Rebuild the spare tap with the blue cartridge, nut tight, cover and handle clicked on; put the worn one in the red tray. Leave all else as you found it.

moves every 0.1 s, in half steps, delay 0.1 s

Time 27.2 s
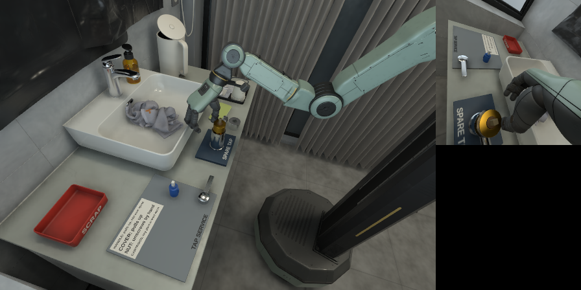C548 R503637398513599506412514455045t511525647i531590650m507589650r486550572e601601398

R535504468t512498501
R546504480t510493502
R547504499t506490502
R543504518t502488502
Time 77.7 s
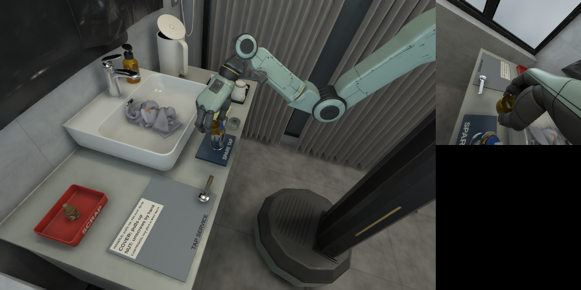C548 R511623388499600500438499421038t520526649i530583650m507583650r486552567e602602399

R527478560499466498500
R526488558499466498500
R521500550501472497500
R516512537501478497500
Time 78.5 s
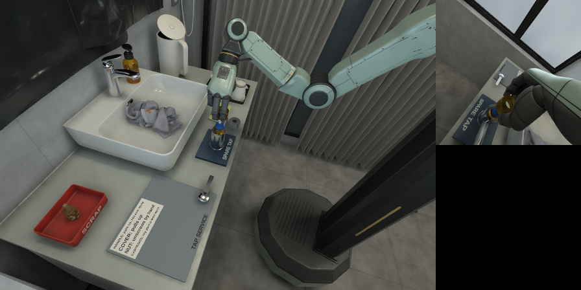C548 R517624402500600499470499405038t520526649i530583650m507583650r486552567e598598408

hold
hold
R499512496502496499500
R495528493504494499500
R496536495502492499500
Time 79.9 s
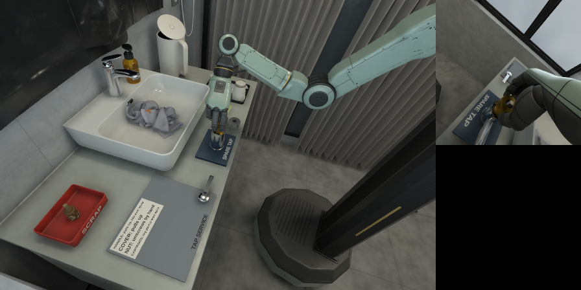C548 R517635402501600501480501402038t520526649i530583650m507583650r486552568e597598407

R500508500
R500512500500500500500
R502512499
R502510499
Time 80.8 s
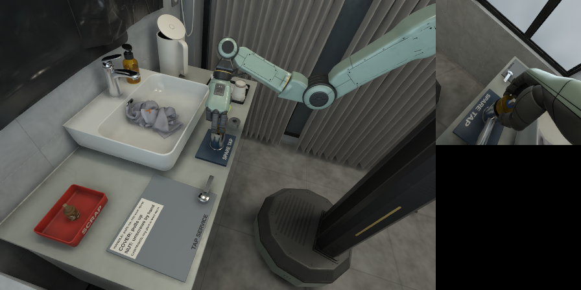C548 R517638402501600500480500402038t519526649i530583650m508583650r486552568e597598407

R502502499500566500500
R503502501501576502500
R503502501501578502500
R503502501501578502500
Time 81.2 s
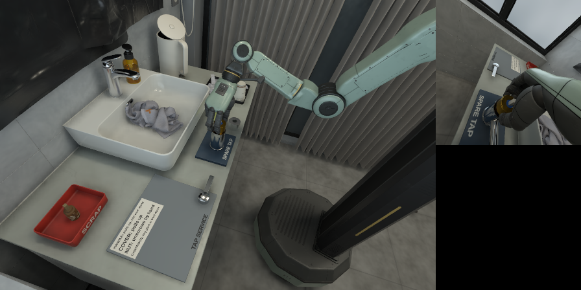C548 R517638402501600500432500427038t518526649i531583650m508583650r486552568e611606403

R503502501501572502500
R503502501501544502500
hold
hold
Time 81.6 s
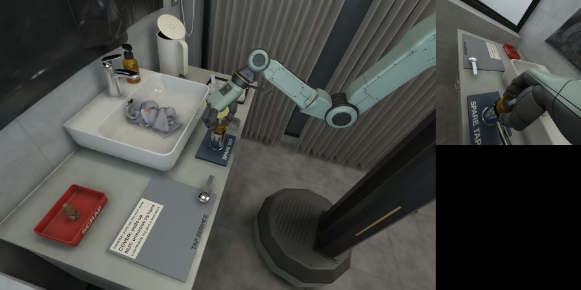C548 R517638402499600500411499454038t518526648i531583650m508584650r486552568e620610399

Rt503519496i499490498m500490497
Rt501506499i500497499m500497499
Rt500499500i500501500m500501500
hold
Rt500499500
R500502500501500497500t500499500i499500500m500501500
R497498497503500492500t500497500i500502500m500502500
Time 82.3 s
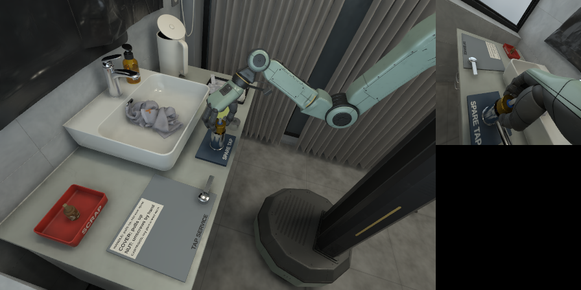C548 R517639402500600500411500454042t518525649i531586650m508586650r486552568e619610398

R491494493506502487500t500495500i500504500m500504500
R490494485507502485500t500497500
R491492476510500486500i500502500m500501500
R490494467505500492500
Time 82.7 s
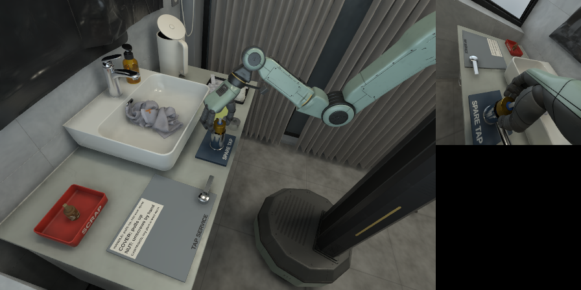C548 R516638400510599505412511455052t517519649i531589650m508590650r486552568e613607398

R485496461501500497500
R474498465t501507500
R461498476t500509499
R455498494t497511499
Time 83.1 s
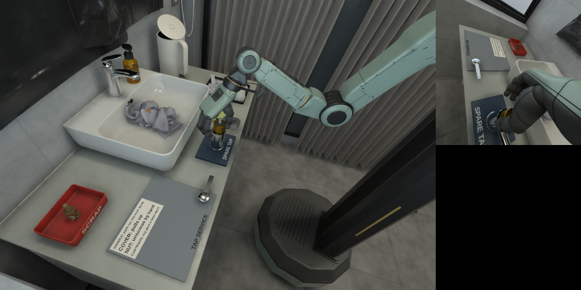C548 R513637392513599506412514455057t522514649i531589650m508589650r486552568e608605395

R456500513t494511499
R462500529t490508499
R474502544t486504499
R493502550t487497499
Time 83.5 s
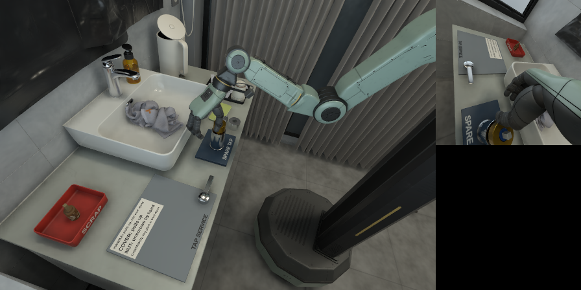C548 R504637394513599506412514455039t522531648i531589650m508589650r486552568e602602397

R511502547t491491500
R528502534t495488501
R538502522t499488501
R541500506t502491501
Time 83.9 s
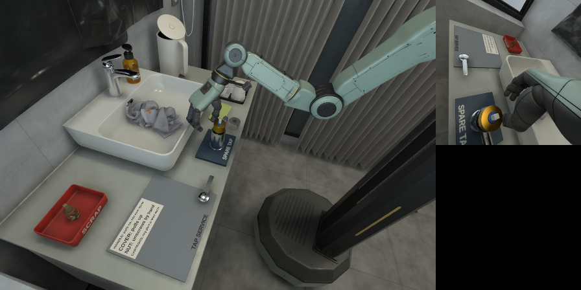C548 R507637403512599506412514455045t510525647i531589650m508589650r486552568e605603400

R540500491t505494501
R532500477t506497501
R521500466t505499501
R504500460t505501501
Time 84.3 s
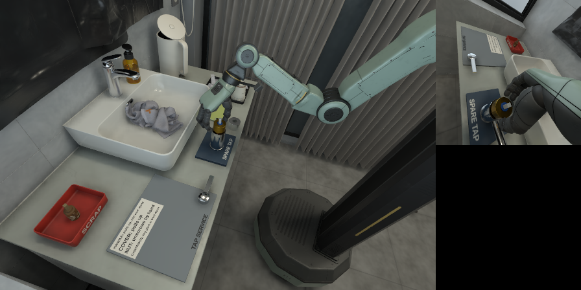C548 R515637399512599506412513455055t515515648i531589650m508589650r486552568e612607398

R489500459t504503500
R475500467t503506500
R462500480t501508500
R456500495t498510499
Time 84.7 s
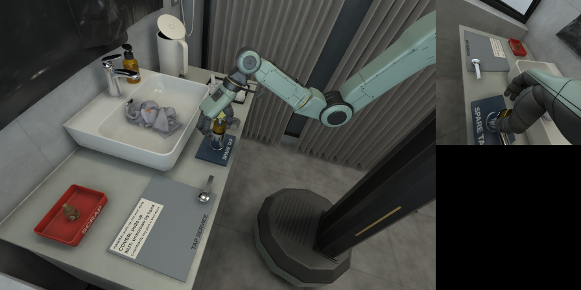C548 R512638392513599506412514455057t522513649i531589650m508589650r486552568e608605395

R455500511t494511499
R464500529t491509499
R474500544t487505499
R491502550t486498500
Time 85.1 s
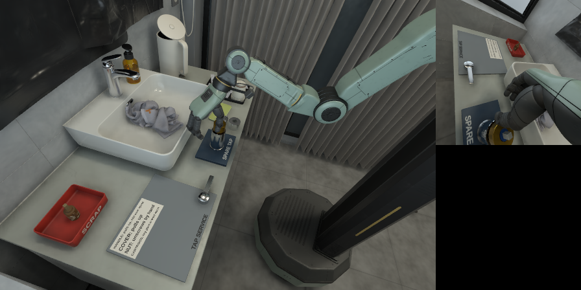C548 R504637394513599506412514455040t524530648i531589650m508589650r486552568e602602397

R510502550t489492500
R529502538t493489501
R539502524t498487501
R541502508t502490501
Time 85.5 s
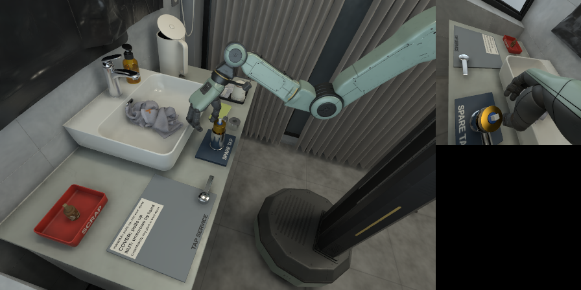C548 R507637403512599506412514455045t510525647i531589650m508589650r486552568e605603400

R540502491t504493501
R532500477t505496501
R521500466t505499500
R504500460t505501500
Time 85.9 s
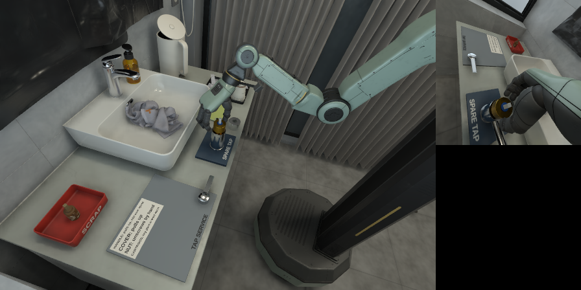C548 R515638400512599506412513455055t514516649i531589650m508589650r486552568e612607398

R490500461t504503500
R475500467t503506500
R464500477t502509500
R456500495t499511500
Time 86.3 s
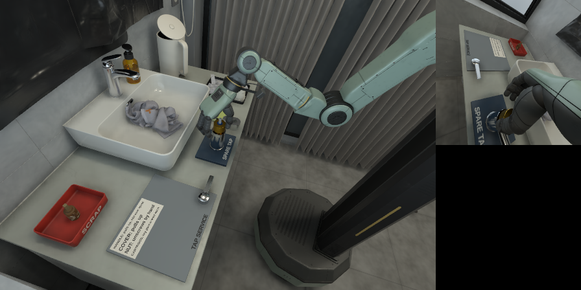C548 R512638392513599506412514455058t521512649i531589650m508589650r486552568e609606395

R453500511t496512499
R462500529t491509499
R474500544
R491502550t486498500
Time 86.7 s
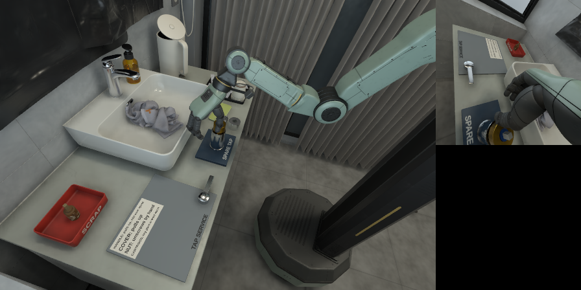C548 R504637394513599506412514455040t525530647i531589650m508589650r486552568e602602397

R510502550t489492500
R529504538t492488501
R539504524t497487501
R544504509497500508500t501488501
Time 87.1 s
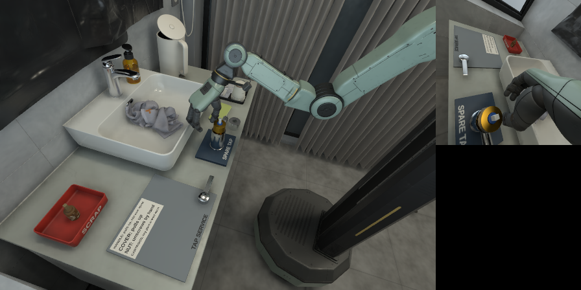C548 R507638403512599506412514455043t510527647i531589650m508589650r486552568e605603400

R545506496492500514500t504492501
R542504493492500514500t506495501
R534504494492500514500t506498501
R518504495495500508500t505504501r500498505
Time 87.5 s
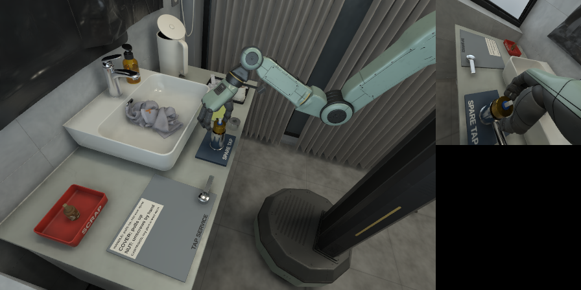C548 R516638402502600501411503454054t515516648i531589650m508589650r486552568e619609399

R504502500t503506500r500497508
Rt502506500r500497508
Rr500499506
Rt501502500r500500504
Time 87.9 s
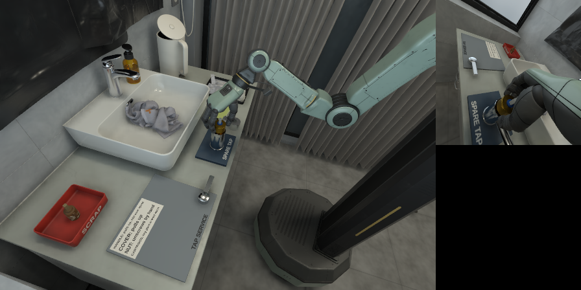C548 R517639402500600500411500454048t518522649i531589650m508589650r487548576e620610398

R495498498504500494500r500500503
R491496493508500486500
R489494483509500484500
R490494474507500485500
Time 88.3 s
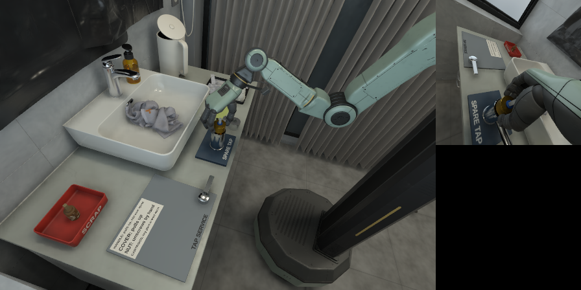C548 R516638401507600503411508454048t519522649i531589650m508589650r487548579e614608398

R489496466505500492500t501503500
R485496461t502506500
R474496465500500500500t501509499
R462496478t499511499
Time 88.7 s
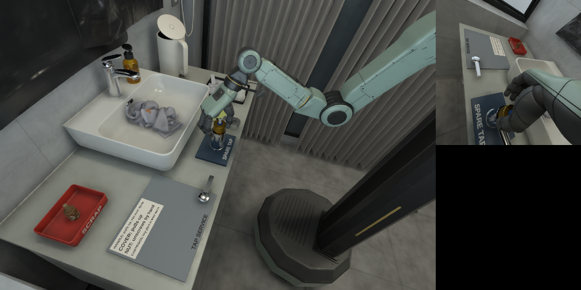C548 R514638394512599507412514455054t521516649i531589650m508589650r487548579e610606396

R455498494t497511498
R455500511t494510499
R464500529t491507499
R477500541t490502500
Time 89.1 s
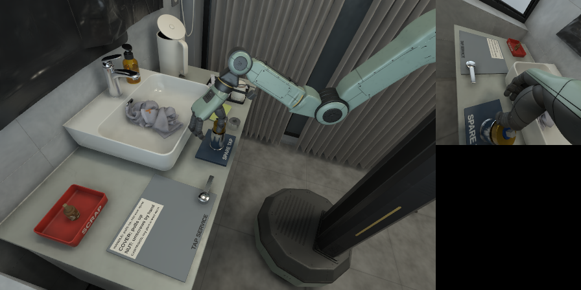C548 R505638393513599506412515455040t524530648i531589650m508589650r487548579e603602397

R495502544t493496500
R512502543t494493501
R527502537t497490501
R539502524t500488501
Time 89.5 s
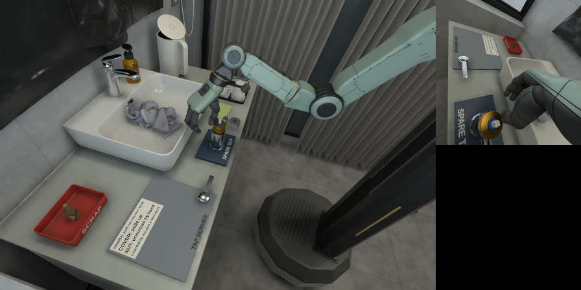C548 R505637402512599506412514455037t515533647i531589650m508589650r487548579e603602400

R545502506t503487501
R543502490t505490501
R535502474t508493501
R524502461t508498501
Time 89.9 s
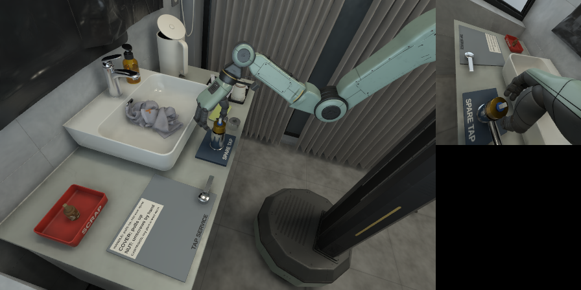C548 R513638403512599506412514455052t514518648i531589650m508589650r487548579e610606399

R507502457t507502501
R491500459t505505501
R475500469t502507500
R464502479t500508500
